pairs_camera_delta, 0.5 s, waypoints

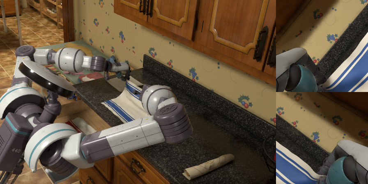R 155 66 1800, 22 64 74, 59 -69 42, 0, tips 23 50 154, 31 63 155, 8 60 154. L -75 -87 2055, 21 55 81, -85 51 -12, 0, tips 20 -48 153, 30 -63 155, 6 -59 153. Base. Camera 1957, 6 -88 -47

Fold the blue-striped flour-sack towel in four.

R: position x=+4 y=+18 z=+11 rotation rx=+0.3 ry=-1.9 rz=-1.3 grip=+1 thumb thumb_x=+3 thumb_y=+35 thumb_z=-16 index index_x=-3 index_y=-25 index_z=-12 middle middle_x=-1 middle_y=-10 middle_z=-5 | L: position x=-3 y=+19 z=+9 rotation rx=-0.1 ry=-1.3 rz=-0.5 thumb thumb_x=+5 thumb_y=-35 thumb_z=-16 index index_x=-2 index_y=+25 index_z=-12 middle middle_x=+1 middle_y=+9 middle_z=-5 | base forward=+0 left=+0 turn_left=+0.0
